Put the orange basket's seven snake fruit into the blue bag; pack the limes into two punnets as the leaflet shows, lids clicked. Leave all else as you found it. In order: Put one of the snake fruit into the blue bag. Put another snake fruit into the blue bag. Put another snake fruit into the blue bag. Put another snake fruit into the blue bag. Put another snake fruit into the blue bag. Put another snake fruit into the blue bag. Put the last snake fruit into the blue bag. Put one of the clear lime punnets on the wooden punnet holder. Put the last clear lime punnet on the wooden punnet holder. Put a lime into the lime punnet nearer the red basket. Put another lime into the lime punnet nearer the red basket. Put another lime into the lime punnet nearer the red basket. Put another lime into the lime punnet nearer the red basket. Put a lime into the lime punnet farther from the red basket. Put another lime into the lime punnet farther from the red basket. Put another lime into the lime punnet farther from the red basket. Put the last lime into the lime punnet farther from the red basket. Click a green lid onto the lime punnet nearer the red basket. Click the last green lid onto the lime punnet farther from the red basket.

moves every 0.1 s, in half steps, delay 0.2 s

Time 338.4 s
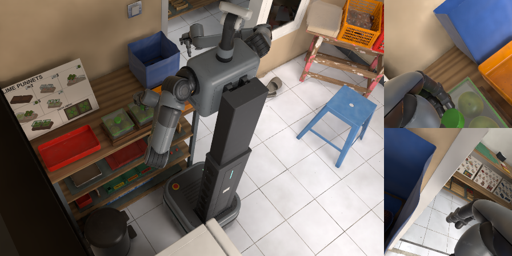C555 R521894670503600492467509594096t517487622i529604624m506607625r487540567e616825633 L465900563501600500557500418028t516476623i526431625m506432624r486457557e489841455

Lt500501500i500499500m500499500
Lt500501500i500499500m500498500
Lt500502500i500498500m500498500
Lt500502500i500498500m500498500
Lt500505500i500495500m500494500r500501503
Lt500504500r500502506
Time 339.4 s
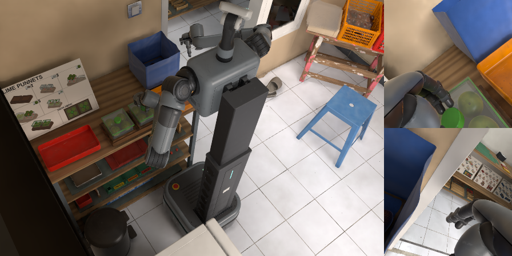C555 R521894670503600492467509594096t517487622i529604624m506607625r487540567e616825633 L465901563501600500557500418042t516482623i526424625m506424625r487460563e490841455

hold
hold
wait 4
L500480500
L498456502500498500500t500503500i500498500m500497500
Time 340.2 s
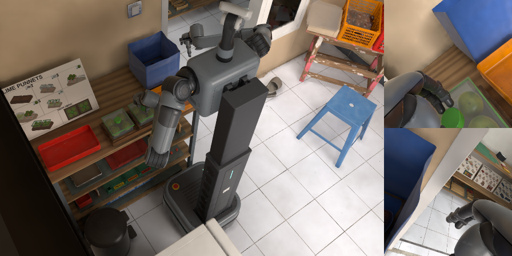C555 R521894670503600492467509594096t517487622i529604624m506607625r487540567e616825633 L465901563501600500557500418042t517483623i526424625m506424625r487460567e490841455

L495436520498490498500t500508500i501492500m500491500
L487426542494480496500t500514500i501487500m500486500e469540557
L480432565492474494500t500517500i502483500m500484500e460560593
L476446577492472494500t500515501i502483500m500483500
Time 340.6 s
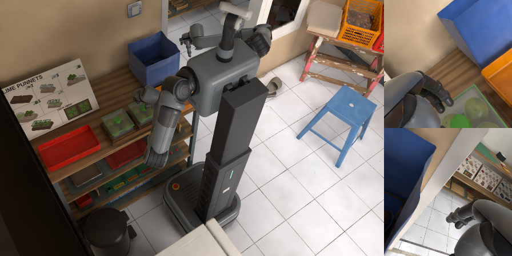C555 R521894670503600492467509594096t517487622i529604624m506607625r487540567e616825633 L465890566502600500561498421052t517487623i527419625m506418625r487460567e486845460

L482460566492478496500t500516499i501487500m500483500
L489474546494486496500t500512498i501493499m500488500
L497488522498492498500i501495498
L498494504
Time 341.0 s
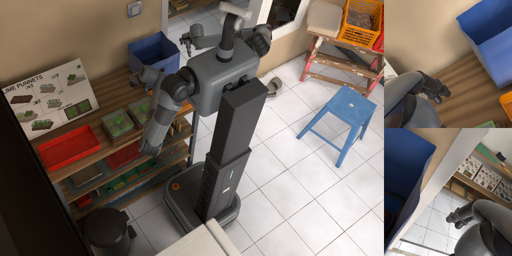C555 R521894670503600491467509594096t517487622i529604624m506607625r487540567e616825633 L460880581506600494574492434094t517508623i529398625m506397625r487460567e480855481

hold
hold
hold
hold
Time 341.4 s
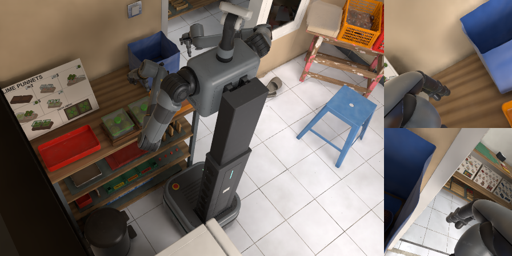C555 R521894670503600492467509594096t517487622i529604624m506607625r487540567e616825633 L460879582507600494576491436096t517513622i529398625m506393625r487460567e479856483

L500502500
hold
hold
L498500500
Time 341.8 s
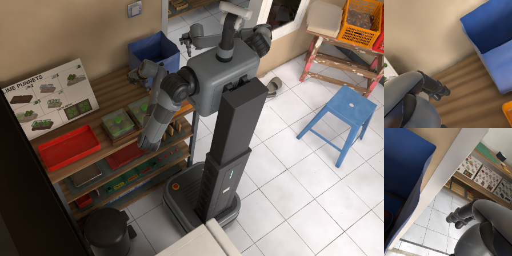C555 R521894670503600492467509594096t517487622i529604624m506607625r487540567e616825633 L460879582507600494576491436096t517513622i529398625m506393625r487460567e480856483

hold
hold
hold
hold
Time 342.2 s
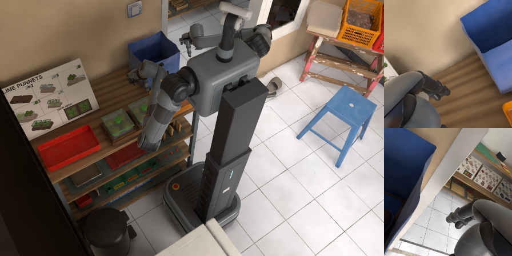C555 R521894670503600492467509594096t517487622i529604624m506607625r487540567e616825633 L459879582507600494576491436096t517513622i529398625m506393625r487460567e479856483

hold
hold
hold
hold
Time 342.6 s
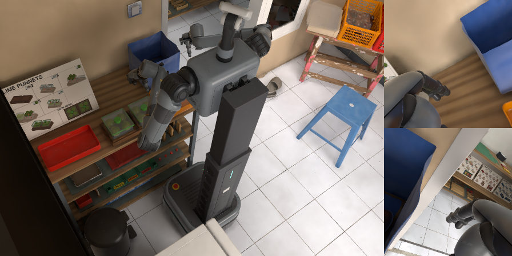C555 R521894670503600492467509594096t517487622i529604624m506607625r487540567e616825633 L459879582507600494576491436096t517513622i529398625m506393625r487460567e479856483

hold
hold
hold
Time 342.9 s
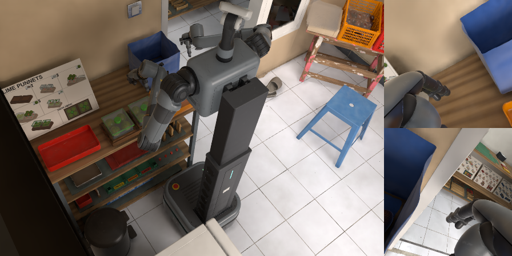C555 R521894670503600492467509594096t517487622i529604624m506607625r487540567e616825633 L459879582507600494576491436096t517513622i529398625m506393625r487460567e479856483

hold
hold
hold
hold
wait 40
done
